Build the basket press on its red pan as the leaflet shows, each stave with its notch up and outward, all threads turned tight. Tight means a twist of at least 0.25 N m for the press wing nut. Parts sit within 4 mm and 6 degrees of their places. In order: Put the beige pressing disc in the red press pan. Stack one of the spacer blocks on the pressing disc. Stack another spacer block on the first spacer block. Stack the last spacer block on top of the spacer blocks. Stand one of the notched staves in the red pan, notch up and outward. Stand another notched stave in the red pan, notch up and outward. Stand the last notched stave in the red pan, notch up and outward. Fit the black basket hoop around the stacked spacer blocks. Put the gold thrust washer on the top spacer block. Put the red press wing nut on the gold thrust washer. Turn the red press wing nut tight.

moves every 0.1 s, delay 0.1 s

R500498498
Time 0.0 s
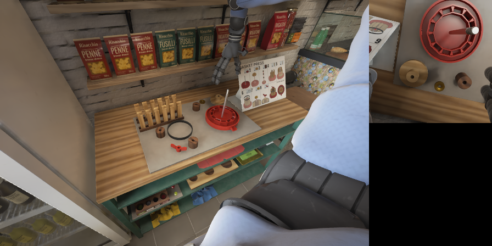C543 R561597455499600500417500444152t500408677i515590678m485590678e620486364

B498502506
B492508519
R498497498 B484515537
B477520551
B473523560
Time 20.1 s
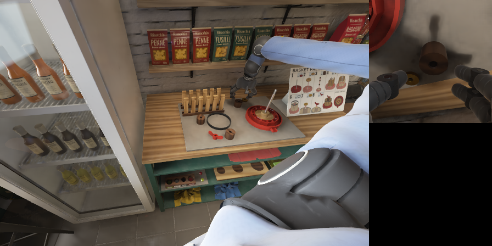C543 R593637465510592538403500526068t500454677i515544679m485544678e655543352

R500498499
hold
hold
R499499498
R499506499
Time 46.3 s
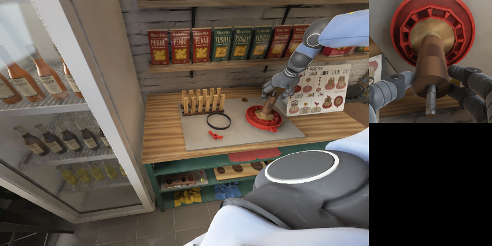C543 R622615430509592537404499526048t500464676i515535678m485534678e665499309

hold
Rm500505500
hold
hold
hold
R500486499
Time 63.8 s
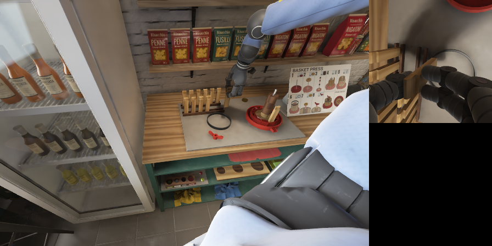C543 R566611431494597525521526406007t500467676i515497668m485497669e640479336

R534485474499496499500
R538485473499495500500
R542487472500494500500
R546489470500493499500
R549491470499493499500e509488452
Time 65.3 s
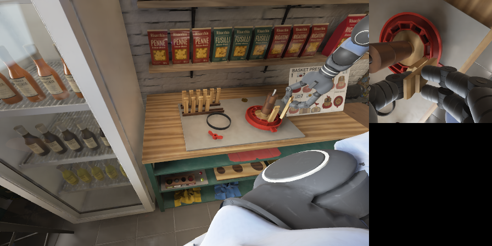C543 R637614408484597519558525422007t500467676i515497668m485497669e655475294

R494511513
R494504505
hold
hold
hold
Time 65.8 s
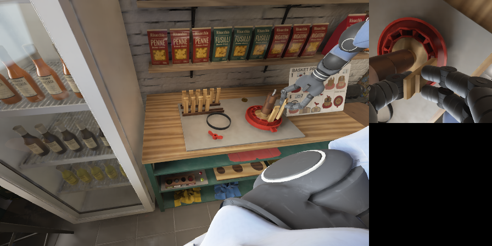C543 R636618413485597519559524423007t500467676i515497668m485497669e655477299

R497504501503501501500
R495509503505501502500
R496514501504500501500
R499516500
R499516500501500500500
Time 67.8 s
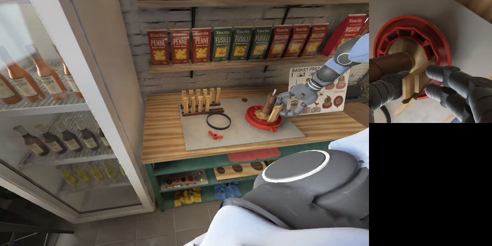C543 R634629414483595524558530424017t500464676i515503673m485503674e659484300

Rt500499500
Rt500497500
hold
Rt500497500
R499497499t500497500
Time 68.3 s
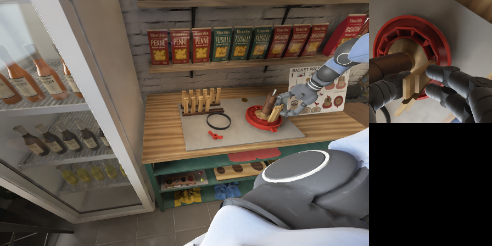C543 R634629414483596524558530424018t500463677i515503673m485503674e659484300

R499487499
R499475499t500499500
R498462500t500501500
R495453500i500501501
R485451501499502500500m500501500e492485491
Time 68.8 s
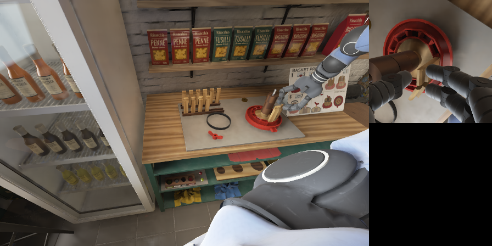C543 R633614414484596524558529424019t500461677i515503673m485503674e656476294

R474454503499504500500
R462463505499506500500
R452472506499507500500
R445481508499508500500
R443487511499508500500
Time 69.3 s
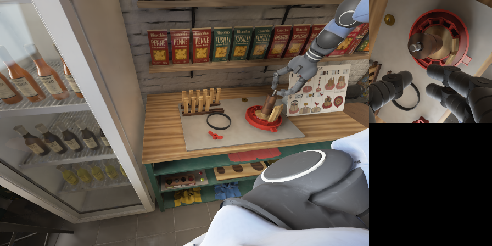C543 R613596417487596525549528418020t500462677i515504674m485504674e651470296

R443493513499508501500
R444496516500508501500
R444500516500508500500
R445503517499508500500
R447506517499508500500e483507548
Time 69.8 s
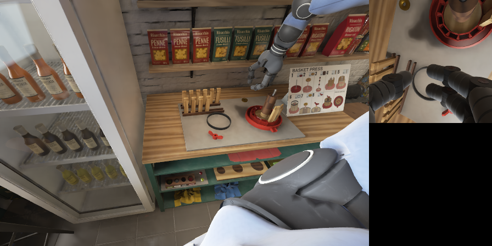C543 R583595426491597524536526410020t500462677i515504674m485504674e645471318

R450509516500508500500e481507546
R455510514500507501500e481508542
R459511512500506501500e488518540
R462512512500505501500e487519540
R464515512500505501500
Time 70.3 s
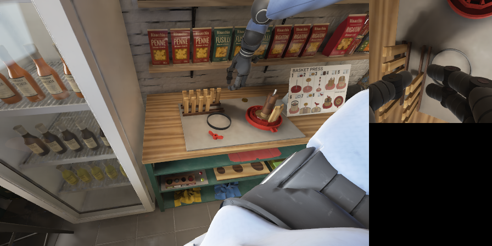C543 R559602435494597524524525406020t500462677i515504674m485504674e634476341

R464517512500505500500
R465519511501505500500
R466521511501505501500
R468524510500505501500e467504532
R476524507e469501526
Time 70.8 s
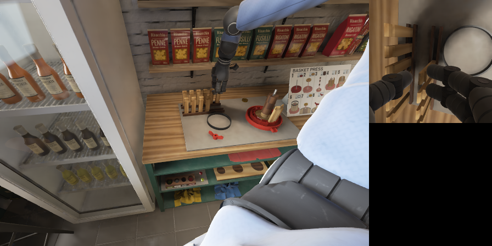C543 R541614441497597524514524404020t500462677i515504674m485504674e617477360

R484521504501502501500
R494513501501501501500
hold
R500499498
R499498498
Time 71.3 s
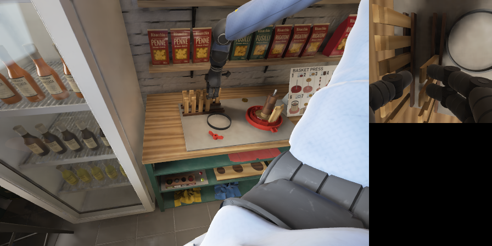C543 R537621443497597524513524404020t500462677i515504674m485504674e612478364

hold
R499507499501500500500
R500518498502500500500
R500524497
R500524498
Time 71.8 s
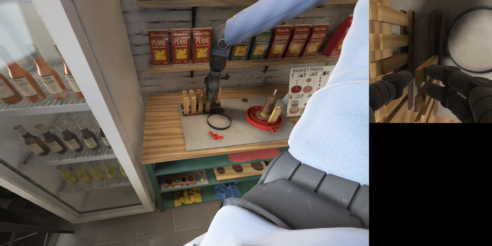C543 R537628443497597525513526404020t500462677i515504674m485504674e612482367

R500516499
R500505499
hold
hold
Rt500504500i500497497m500496497
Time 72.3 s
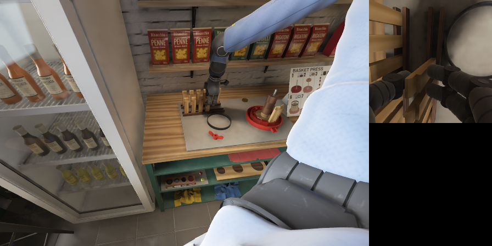C543 R537632443497597526513526404020t500462677i515504674m485504674e612484369

Rt500506500i500495497m500494497
Ri500495497m500494497
Ri500495497m500496497
Rt500503500m500497497
Rt500504499i500496497m500497497
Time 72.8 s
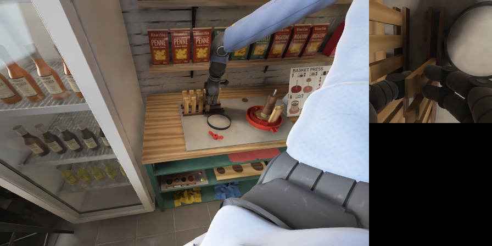C543 R537633443497597525513526404010t500466677i515498670m485498670e612484369

Rt500506499i500496497m500496497
Rt500508498i500495496m500495496
Rt500509498m500494496
Rt500510497i500494496m500493495
hold
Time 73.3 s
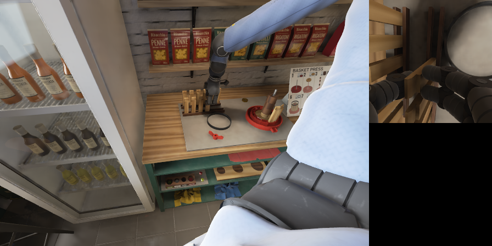C543 R537633443497597526513526404007t500467677i515497669m485497668e612484369

hold
R499487498
R501476498
R507470499500499500500
R516469500500497500500t500501500i500497497m500496497e512488481
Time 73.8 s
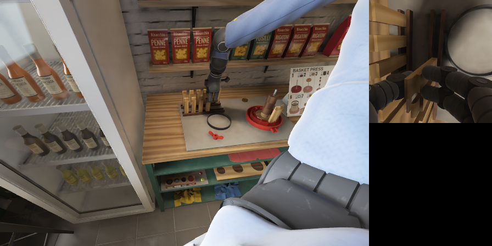C543 R538625443496597526513526404007t500468677i515497668m485497668e614481365

R530470501500495500500i500496497m500495496e516485474
R542471503500493499500t500503500i500495497m500494496
R550474504500492499500t500506499i500494496m500493495
R553477504500492500500t500508498i500494496m500493495
R555478504499492500500t500511497m500493495
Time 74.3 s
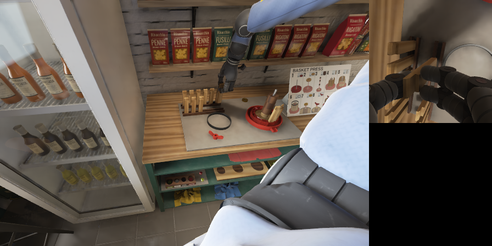C543 R560611445493597525525526407007t500465677i515495666m485495666e629476348

R556479503499491499500e521496471
R556481502500490499500e516494473
R557483502500490499500t500504499i500498498m500498499e515495475
R560485501500490499500t500506499e513496478
R560488501500490499500t500508498m500497498e510497482
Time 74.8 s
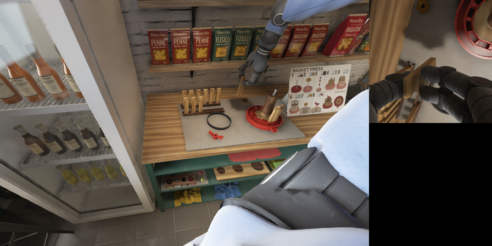C543 R591602447489597523542525413007t500466677i515496666m485495666e638473331

R560491499500490499500t500511497i500497497m500496497e508498485
R560493498500489499500t500512497i500496496m500495496
R560496493500487500500i500494496m500493496
R558500487500485500500
R555505479500483499500
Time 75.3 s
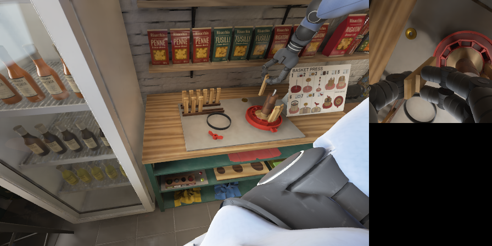C543 R624601444483597519561526425007t500467677i515496666m485496666e642471322

R551510471500481498500
R544515464499479499500
R537519459499478499500
R525522463500480499500
R512522472500484499500
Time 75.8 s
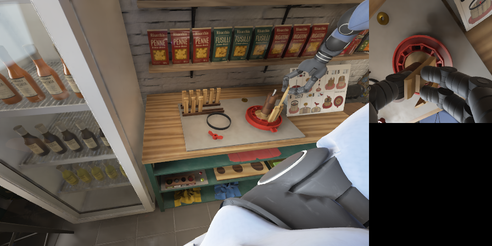C543 R645610426479597512585525454007t500467677i515496666m485496666e643468315

R499521484499490500500
R490518496499495500500
R490511501
hold
R498498498
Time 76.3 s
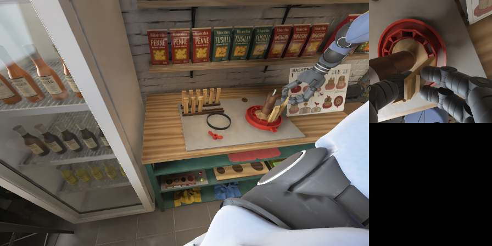C543 R643619422478597509589524462007t500467677i515496666m485496666e643470318

hold
hold
R498502499501499501500
R495508498501498503500
R496513497
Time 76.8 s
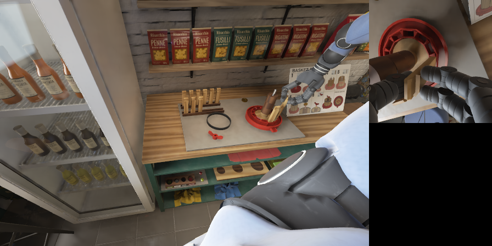C543 R642620422476597509589526464007t500467677i515496666m485496666e644472318

R498515498
R499515499500500501500
R499515499
R500510499
hold
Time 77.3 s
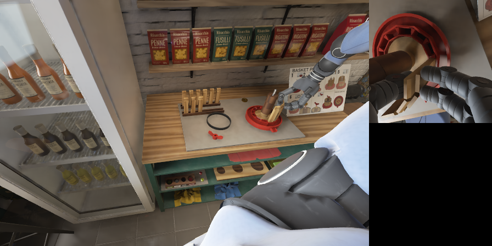C543 R641629422474596509589527464007t500467677i515496666m485496666e647477321

hold
Rt500502499i500497499m500494496
Rt500496500i500502503m500503503
Rt500492499i500505503m500507504
Rt500492499i500508504
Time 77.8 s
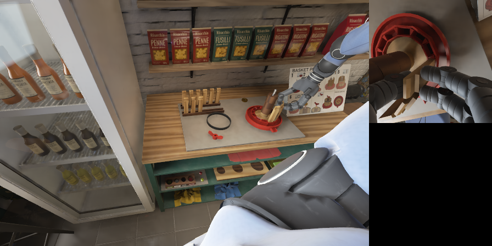C543 R641629422474596509589527464012t500463677i515497668m485498668e647477321

Rt500492499i500508504m500507504
Rt500493500i500503503m500502502
Rt500497501
R498499499t500501502i500500502m500500502
Rt500505502i500500501
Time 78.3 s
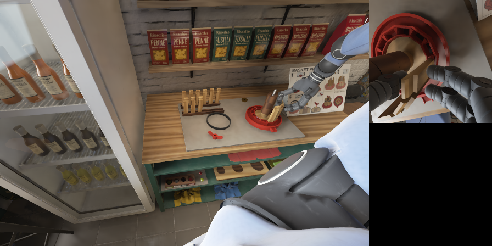C543 R641629422473596509589528464024t500456677i515503672m485503672e647477321

Rt500506501
Rt500508500
Rt500507499
Rt500504498
Rt500497498
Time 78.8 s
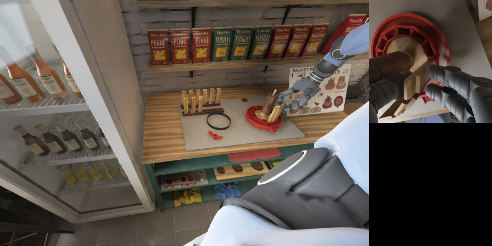C543 R641629422474596509589528464015t500466677i515504673m485503673e647477321

Rt500496498
Rt500494499
Rt500491500
R499497499t500490501
R498489499t500492502
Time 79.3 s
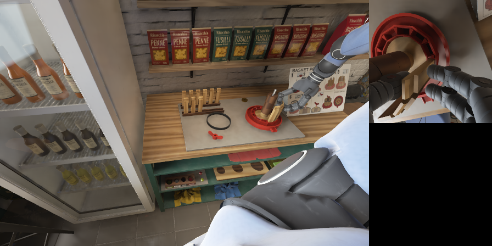C543 R641629422474596509589528464023t500458676i515504673m485503673e647477321

R498478499t500497502
R497463500t500503503
R496452500t500506502
R489447500500502499500t500507499
R481448500500505500500t500504498
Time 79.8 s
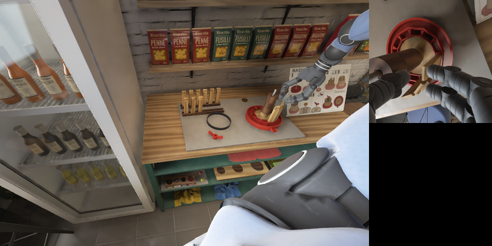C543 R639609423475596510589527463021t500460679i515504673m485503673e641466314

R468455502500509500500i500500501m500500501
R458466504499512500500e498494491
R448477506499514500500e500499496
R443484506500516500500
R441489507500516500500
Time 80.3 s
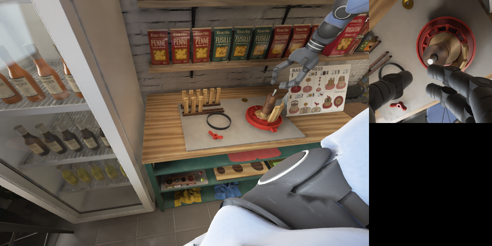C543 R616593426479597515578526443020t500462677i515504674m485504674e638460308

R440493507500516500500
R440498507500515500500
R440501508500515500500
R441505509500515500500
R440508508500515500500
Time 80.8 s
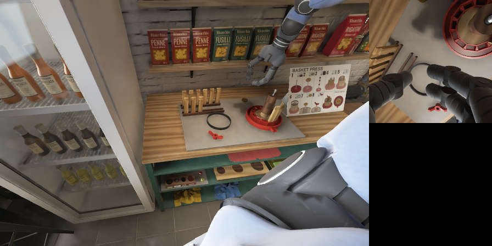C543 R584593431485597519559525423019t500462677i515504674m485504674e635462319

R441511508501515501500
R442514508501514501500e482509541
R446516507500513500500e477508543
R449516507500513500500e482516544
R452517506500512501500e484519542
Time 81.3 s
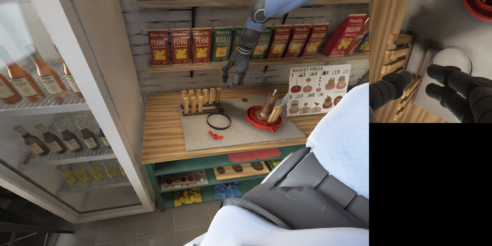C543 R554601436491597522536524410019t500462677i515504674m485503674e624466341

R455518506500511501500e489528542
R458518506501510500500e490533542
R460520505501510500500e480524540
R460522505500510501500e467510536
R465524504500508501500e467508531
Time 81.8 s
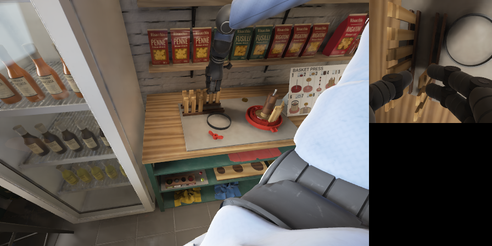C543 R531613440496597523517524404019t500462677i515504674m485503674e611475362

R478523502501505500500
R491517500501502501500
R498507498
hold
hold
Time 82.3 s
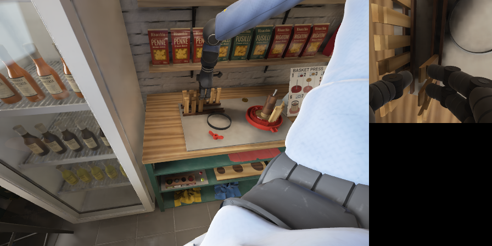C543 R526621441496597524512524404019t500462677i515504674m485503674e605478368

hold
R499510499501500499500
R499522499502501499500
R500526499
R500523499501500500500
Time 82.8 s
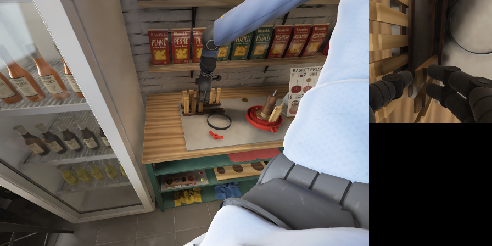C543 R526628441497597525512526404019t500462677i515504674m485503674e603481372

R500513498
hold
hold
hold
R500499499t500506500i500494497m500495497
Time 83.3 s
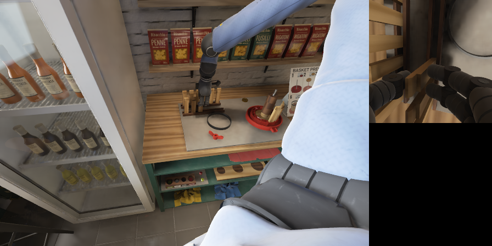C543 R526632441497597526512526404019t500462677i515504674m485503674e603483374

hold
Ri500495497
Ri500497498m500497498
Rt500503499i500497497m500497497
Rt500505498
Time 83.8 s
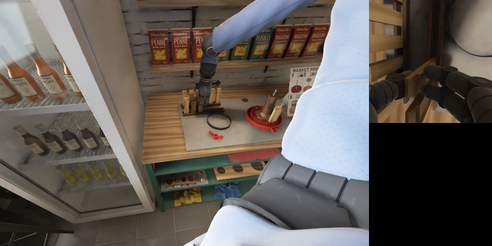C543 R526632441497597526512526404010t500466677i515499670m485499671e603483374

Rt500507498i500497497m500497497
Rt500508498i500496497m500496497
Rt500508498i500495496m500494496
Rt500509499i500493496m500493496
hold
hold
